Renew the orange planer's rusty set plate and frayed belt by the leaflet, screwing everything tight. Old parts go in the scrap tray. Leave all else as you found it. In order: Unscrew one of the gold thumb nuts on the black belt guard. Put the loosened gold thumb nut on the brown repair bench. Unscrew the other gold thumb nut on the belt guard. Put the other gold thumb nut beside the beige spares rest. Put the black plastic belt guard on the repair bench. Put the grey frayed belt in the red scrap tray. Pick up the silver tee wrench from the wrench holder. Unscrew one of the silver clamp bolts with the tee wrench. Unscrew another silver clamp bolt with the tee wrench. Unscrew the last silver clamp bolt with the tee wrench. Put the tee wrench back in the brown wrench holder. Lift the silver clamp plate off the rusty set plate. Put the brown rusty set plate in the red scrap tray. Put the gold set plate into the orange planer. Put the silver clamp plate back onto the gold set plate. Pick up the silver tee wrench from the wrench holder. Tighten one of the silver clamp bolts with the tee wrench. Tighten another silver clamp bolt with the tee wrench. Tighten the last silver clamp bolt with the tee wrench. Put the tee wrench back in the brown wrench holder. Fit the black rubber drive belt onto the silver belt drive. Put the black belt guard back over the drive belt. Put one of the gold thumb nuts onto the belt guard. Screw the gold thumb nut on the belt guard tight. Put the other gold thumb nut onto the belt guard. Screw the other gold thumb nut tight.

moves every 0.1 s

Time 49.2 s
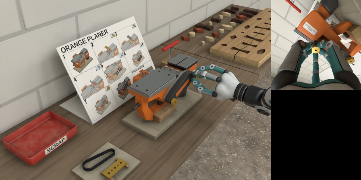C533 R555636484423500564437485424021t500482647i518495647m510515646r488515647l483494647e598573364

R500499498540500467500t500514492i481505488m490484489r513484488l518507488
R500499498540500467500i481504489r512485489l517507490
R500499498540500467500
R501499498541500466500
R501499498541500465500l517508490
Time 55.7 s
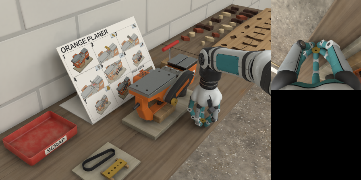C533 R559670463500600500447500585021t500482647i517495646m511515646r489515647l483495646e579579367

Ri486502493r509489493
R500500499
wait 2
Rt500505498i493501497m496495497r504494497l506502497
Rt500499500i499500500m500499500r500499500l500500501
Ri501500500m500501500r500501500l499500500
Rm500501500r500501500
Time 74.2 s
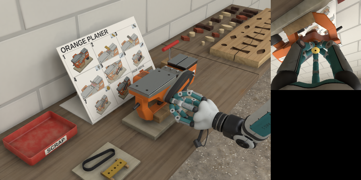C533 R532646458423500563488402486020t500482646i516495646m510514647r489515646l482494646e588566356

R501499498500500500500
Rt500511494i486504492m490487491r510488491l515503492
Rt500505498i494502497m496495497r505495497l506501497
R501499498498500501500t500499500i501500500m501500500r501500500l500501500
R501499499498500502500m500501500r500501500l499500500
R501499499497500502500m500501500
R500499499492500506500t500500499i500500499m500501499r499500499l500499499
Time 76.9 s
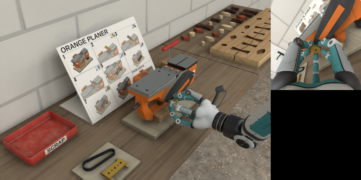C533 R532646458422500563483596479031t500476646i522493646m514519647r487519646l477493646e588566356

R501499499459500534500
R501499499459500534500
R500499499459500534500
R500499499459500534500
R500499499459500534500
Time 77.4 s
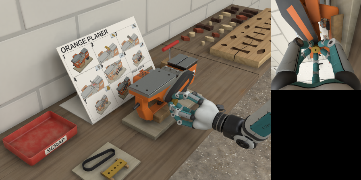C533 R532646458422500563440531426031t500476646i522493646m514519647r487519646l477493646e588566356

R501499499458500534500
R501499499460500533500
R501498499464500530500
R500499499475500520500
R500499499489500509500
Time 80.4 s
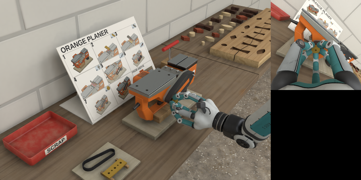C533 R533646458423500563563518576020t500481646i517495646m510514646r490514646l483495646e588566356

R500499497541500466500
R500499497541499466500
R500499497541499466500i484506490l517503491
R500499497541500466500
R500500497540500466500
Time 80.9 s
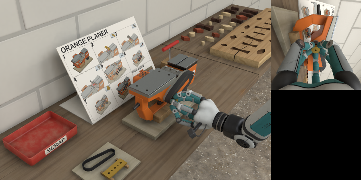C533 R533646458423500563544428553020t500481646i517495646m510514646r489514646l483494646e588566356

R500500497540500466500
R500500497541500466500
R500500497539500468500
R500500498536500470500
R500500498524500480500
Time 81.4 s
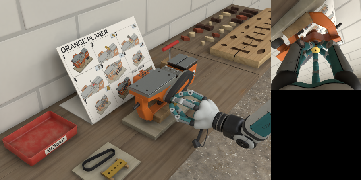C533 R533646458423500564495400494020t500481646i517495646m510514646r489514646l482494646e588566356

R501500498510500492500i484504490m492484490r511487490l518504490
hold
hold
Rt500511494i486504492m493486492r509489492l515503492
R501500498498499501500t500505498i494502497m497494497r504495497l507501497
R501500498497499502500t500499500i500501500m499500500r499500500l500499500
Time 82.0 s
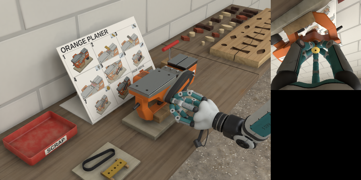C533 R533646458423500563489402486020t500481646i517495646m510514647r489514646l482494647e588566356

R500500498496500503500i501500500m500501500
R500500498491500507500t500499500r499500500l500499500
R500499498484500513500i501500499m501500499r500500499l500499499
R500499499476500520500t500498500i502499500m502501499r499501499l499499499
R500499499469500526500l499499499
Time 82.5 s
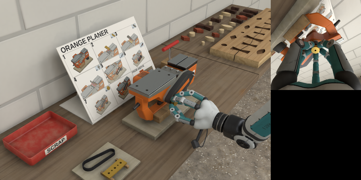C533 R533646458423500563508401510025t500479646i519494645m511516646r488517647l480493647e588566356

R501499499463500531500
R501499499460500533500
R501499499459500534500
R500499499459500534500
R500499499459500534500
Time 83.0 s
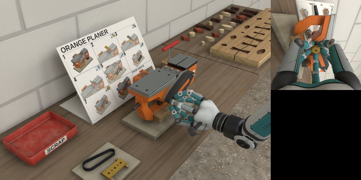C533 R533646458423500563555451568028t500478646i520494646m513517646r487518646l479493646e588566356

R500498499459500535500m499500500
R501498499459500535500
R501499499459500534500
R501499499459500534500
R500499499459500534500
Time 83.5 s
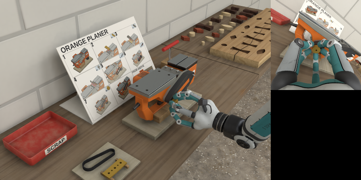C533 R533646458423500563556547568028t500478646i520494646m512518646r487517646l479493646e588566356

R500499499459500534500
R500499499459500535500
R501499499459500535500
R501499499459500534500
R500499499459500534500
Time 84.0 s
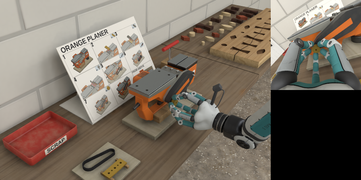C533 R533646458423500563506600507028t500478646i521493646m512518646r487517646l479493646e588566356

R500498499458500534500
R500499499458500534500
R501498499459500534500
R501499499459500534500
R501499499459500534500
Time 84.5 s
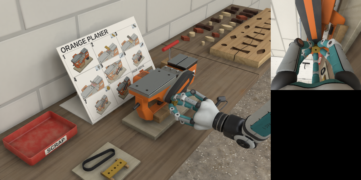C533 R533646458422500563451562439028t500478646i521493646m512517646r487517646l479493646e588566356

R500499499459500535500i501500500m501501500r499501500l499500500
R500499499459500535500t500499500
R500499499459500534500
R501498499461500532500m501501500
R501498499465500528500
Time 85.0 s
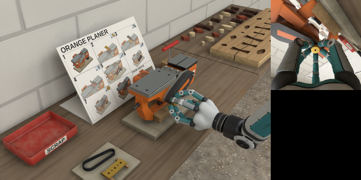C533 R533646458423500563438478424030t500477646i521493646m513518646r486518646l478493646e588566356

R501499499478500518500
R500499499492500507500i501500500r500501500
hold
R500499499500500500500
R501499499
Rt500501500m500499500l501500500
R501498499501500499500t500504500i496501500m498496500r502497500l504502500
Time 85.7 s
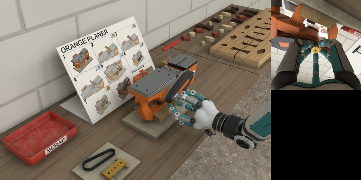C533 R533646458423500563446447435031t500477646i522493646m513519646r486519646l478493646e588566356

R500498499502500499500
R500499499502500499500t500504500m497496500r502497500l504502500
R500499499503500497500t500499500i496501500m497496500r503497500l501500500
R500499499514500488500t500499500i496501500m497496500r502497500
R500499499528500477500i500499500m500500499r503496500
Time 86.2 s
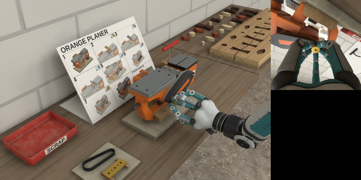C533 R533646458423500563444453432023t500479647i519494647m511515647r489516647l480493647e588566356

R501499499537500470500t500503499i497501498m498497498r502498499l504502498
R501499499540500467500t500508496i490503494m494491494r506493495l511504494
R501499499540500467500t500513494i483505491m490485491r510488491l517506491
R501499499541500467500t500513493i482505490m489484489r511486490l518506490
R501498499541500466500r510487490
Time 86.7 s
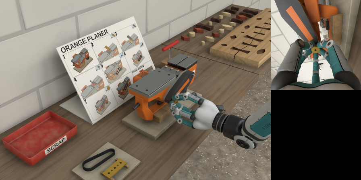C533 R533646458422500563444548432020t500480646i517495646m509514646r490514646l482495646e588566356

R501498498541500466500i483506490l517504490
R501498498541500466500m491484490
R501498498541500467500l517504491
R501498498541500467500
R500498498541500466500
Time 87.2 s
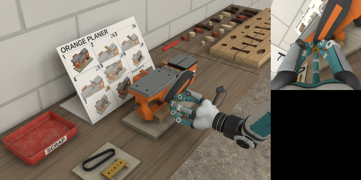C533 R533646458423500563494600492020t500481646i518495646m509514646r490514646l483495646e588566356

R500498498541500466500
R500498498541499466500
R500498498541499466500
R500498497541500466500
R500498497541500466500
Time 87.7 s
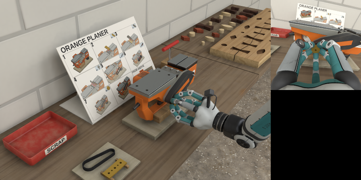C533 R533646458423500564549563559020t500481646i518495646m509515646r490514646l483495646e588566356

R500499497541499466500
R500499497541499466500m491483489r511487490l517503491
R500499497541499467500
R500499497541500467500
R500499497541500466500
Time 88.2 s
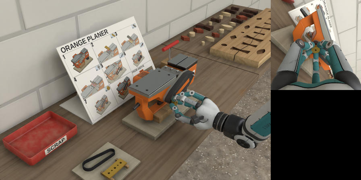C533 R533646458423500563561471574020t500481646i517495646m509514646r490514646l483495646e588566356

R500499497541500466500
R500500497541500466500
R500500497540500466500
R500500497540500466500
R500500497539500467500
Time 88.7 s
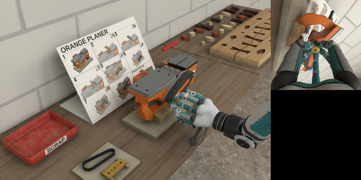C533 R533646458423500564525408530020t500481646i517495646m509514646r490514646l482495646e588566356

R500500498537500469500i483507490m492482489l517502490
R500500498526500478500
hold
R500500498502500498500
hold
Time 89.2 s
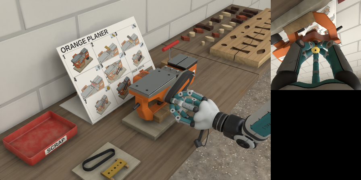C533 R533646458423500563488402485020t500481646i517495646m510514646r490514646l482494646e588566356

Rt500511494i485506491m492485490r510489491l516502492
R501500498499500501500t500505498i493503497m496493497r505495497l507501497
R501500498498500501500t500499500i500500501m500500501r500500501l500501500
R500500498498500502500i501500500m501500500r500501500l499500500
R500500498498500502500m501500499r500500499
R500500499493500506500t500499500i501500499m501500499r500500499l500499499
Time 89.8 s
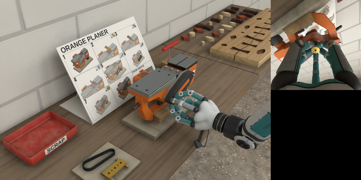C533 R533646458423500564491401489024t500480646i519495646m511516647r488516647l480495647e588566356

R500499499486500511500t500498500i502499500m501501499r500501499l499499499
R500499499478500518500i502499500m501501499r499500499l499498499
R501499499471500524500r499500499
R501499499465500530500
R501498499461500533500t500501500r500499499
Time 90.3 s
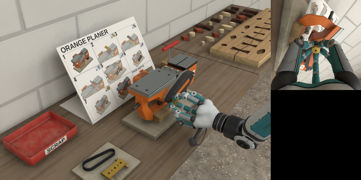C533 R533646458423500564526408531027t500478646i520494646m512517646r487518646l479493646e588566356

R500499499459499534500
R500499499459499534500l500501500
R501499499459500534500
R501499499459500534500
R500499499459500534500r501499500
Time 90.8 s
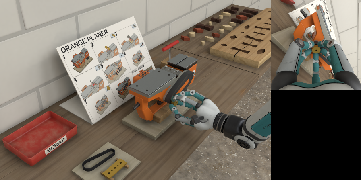C533 R533646458422500563563493577027t500479646i521494646m513517646r487517645l479493646e588566356

R500499500459500534500
R500498499459500534500
R501499499459500535500m499499500
R501499499458500535500
R500499499458500534500
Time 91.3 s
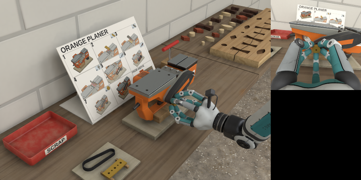C533 R533646458422500563538580547026t500479646i521494646m512517646r488517646l479493646e588566356

R500498499459500534500
R500499499459500534500
R501499499459500534500
R501499499459500534500
R501499498459500534500
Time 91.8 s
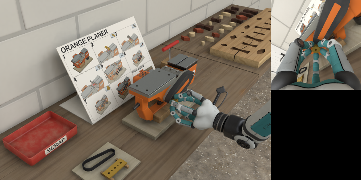C533 R533646458422500563479594474026t500479646i521494646m512517646r488517646l479493646e588566356

R500499499458500534500t500499500i501500500m501501500r499501500l500499500
R500498499458500534500
R500498499459501534500
R501499499459501534500m501502500
R501499499459500534500i500499500r499501501l499500501
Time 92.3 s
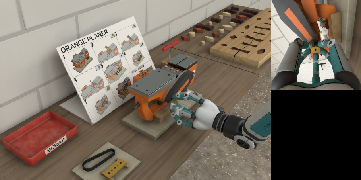C533 R533646458423500563438523425029t500478646i522494646m513518646r487518646l479493646e588566356

R501499499459500534500t500499500
R500499499460500533500i501499500
R500499499463500531500
R500499499474500522500
R501498499488500510500
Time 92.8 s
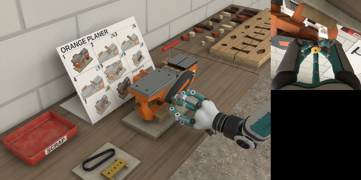C533 R533646458423500563446447434031t500477646i522493646m514519646r487519647l478493647e588566356

hold
hold
R500499499l501501499
R500499499501500499500t500503500i497501500m498497500r502497500l504502499
R500499499502500499500t500504500i496501500m498496500r503496500l505502500
R501499499502500499500i496501500m498496500r503496500
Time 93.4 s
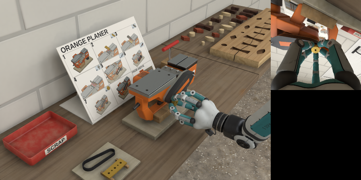C533 R533646458423500563446448434025t500479646i520493647m512516646r488516647l480494647e588566356

R501499499504500497500t500504500i495501500m497496500r503496500l499500500
R500499499516500487500t500499500i495502500m497496500r500499499
R500499499529500476500t500501499i498501499m499499499r502497498l503501498
R500499499537500469500t500506497i493502496m496494496r506492495l511503496
R501498499540500467500t500511495i487503492m493488492r510487492l517505492
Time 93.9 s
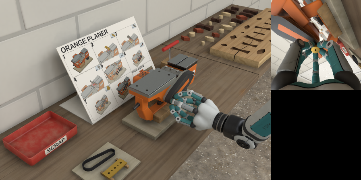C533 R533646458423500563437503423021t500480646i518495647m510515646r489514646l482494646e588566356

R501499499541500467500t500514493i483504489m491485489r512485489l519506490
R501499499541500467500m491486490r511486490
R501499499541500466500
R501498498541500466500i483505490
R501498498541500466500l517504491
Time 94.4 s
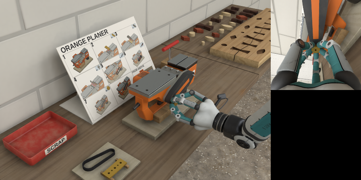C533 R533646458423500563466585459020t500481646i518494646m510514646r491514646l483495646e588566356

R501498498541500466500
R501498498541500466500
R500498498541500467500
R500498498541500467500
R500498498541500466500m492485490l517503490
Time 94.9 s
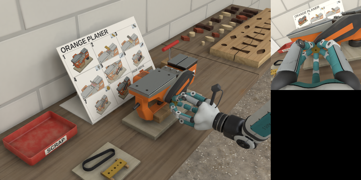C533 R533646458423500563525592531020t500481646i518494646m510514646r491514646l483496646e588566356

R500498498541500466500
R500498498541500466500
R500498498541500466500
R500498497541500466500
R500499497541499466500l517502491
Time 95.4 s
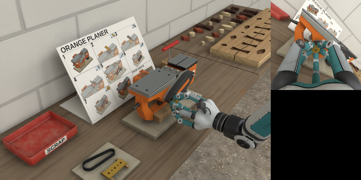C533 R533646458423500564563517576020t500481646i518494646m511514646r491514646l483496646e588566356

R500499497541499466500
R500499497541500466500
R500499497541500467500
R500499497540500467500
R500499497540500466500
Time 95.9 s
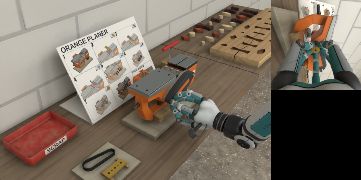C533 R533646458423500564544428554020t500481646i517494646m510514646r491514646l483495646e588566356

R500499497541500466500
R499500498541499466500
R499500498539500467500i483506490m492485491r509486491l518501490
R500500498536500470500
R500500498524500480500
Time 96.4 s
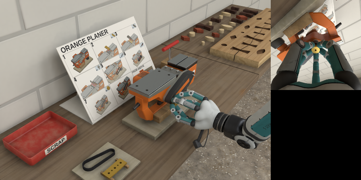C533 R533646458423500563492401490020t500481646i517494646m511514646r490514646l483495646e588566356

R500500498510500492500
R500500498502500498500
hold
hold
R501500497
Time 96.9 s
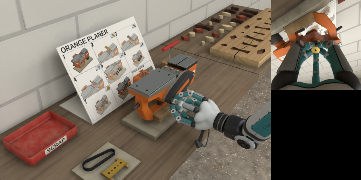C533 R533646458423500563488402485020t500481646i517495646m510514646r490514646l483495646e588566356

R503500496
R507499493
R511499489
R513498489
R511498491
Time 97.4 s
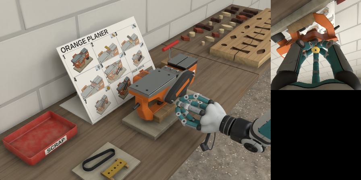C533 R538646454423500564488402485020t500481646i517494646m510514646r490514646l483495646e590564354

R506499494
Rm493485491r509487492
R501499499
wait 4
R501499500
hold
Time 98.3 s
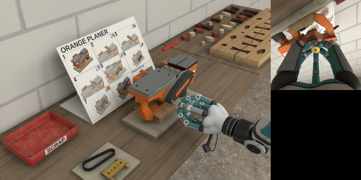C533 R539646453423500563488402486020t500481646i517494646m511513646r490514646l483495646e591564353

hold
hold
R506499493500500499500
R509499487499500496500
R501500483496499487500
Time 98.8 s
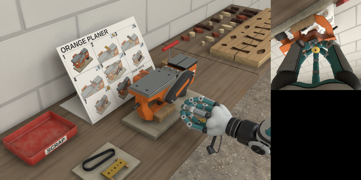C533 R541647450423505563483402487020t500481646i517494646m511513646r490514646l483495646e592562351

R489502482493498478500
R480504483492497473500
R477504485491497472500
R477504486491496472500t501513492m492486491r508488492l518501490
R478503488491495474500
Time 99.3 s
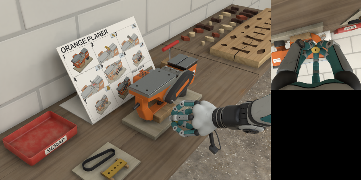C533 R531650442431546556443418497020t500481646i517494646m511513646r491514646l483494646e588552334

R482502491493495479500
R485502493494496483500
R487503493494496485500
R487502493494496486500
R487502493494495486500
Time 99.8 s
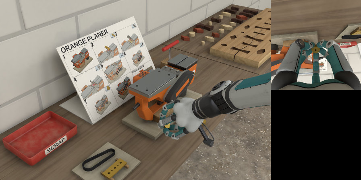C533 R523653437447573543419442500020t500481646i517494646m511513646r490514646l483494646e584551330

R486502492493495486500
R486503492492494485500
R484504491491493482500
R481505490490492480500
R478506490488491478500
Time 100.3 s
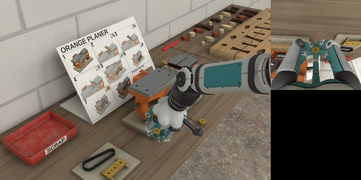C533 R514656432470592524405470495020t500481646i517494646m511513646r490514646l483494646e576554334

R476507489486489477500
R476511489485489478500
R479516489486490480500
R487523493491493487500
R495526496496497495500
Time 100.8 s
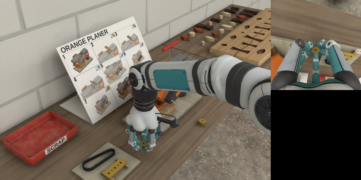C533 R504665427500600501402500482020t500481646i517494646m511513646r490514646l483494646e560567347

R500521498
R501512499
R500505500t501513493i483505490m492487492r508489493l519501490
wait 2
R501499499
Rt501510495i487504493m494490494r506492495l514501493
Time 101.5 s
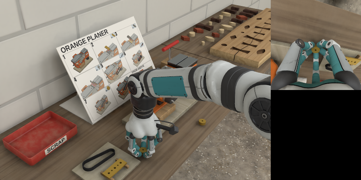C533 R504670427500600500402500482020t500481646i517494646m511514646r490514646l483494646e558569349

Rt500503498i495501498m498496498r502497498l505500498
Rt500499500i501500500m501500500r500501500l499500500
hold
Rm501501500r500501500
Rt500499500i500500499r499501500l500499500
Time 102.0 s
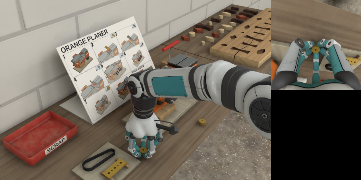C533 R504670427500600500402500482024t500479646i519494646m512515646r490516647l481494647e559569349

Rt500497500i502499500m501502500r498502500l498498500
Rt500493500i506498500m504506500r495506500l493497500
Ri506498500
R501499500t500497500
Rr498502500l498500500
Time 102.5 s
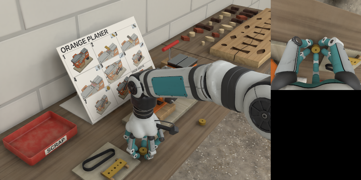C533 R504670427500600500402500482037t500472646i525491646m516521646r485521647l474491647e559569349

hold
hold
R501494499
R501488499
R500480500
R500475500
